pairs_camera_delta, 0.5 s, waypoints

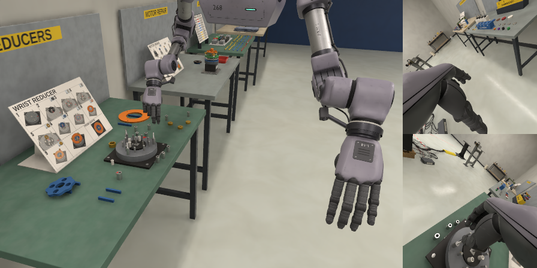R -191 -63 1264, -4 90 43, 5 43 -90, 20, tips 14 29 124, 22 64 125, 5 64 125, -11 40 66, -27 38 60. L 279 139 601, -3 89 46, 42 -41 81, 96, tips 15 12 123, 26 -105 124, 5 -106 125, -16 -106 122, -40 -102 103. Base. Camera 692, 3 -89 -46

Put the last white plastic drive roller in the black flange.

R: position x=-65 y=+18 z=-35 rotation rx=-0.4 ry=+30.5 rz=+15.5 grip=+1 thumb thumb_x=+0 thumb_y=+0 thumb_z=+0 index index_x=+0 index_y=+0 index_z=+0 middle middle_x=+0 middle_y=+0 middle_z=+0 ring ring_x=+0 ring_y=+0 ring_z=+0 little little_x=+0 little_y=+0 little_z=+0 | L: position x=+0 y=+0 z=+0
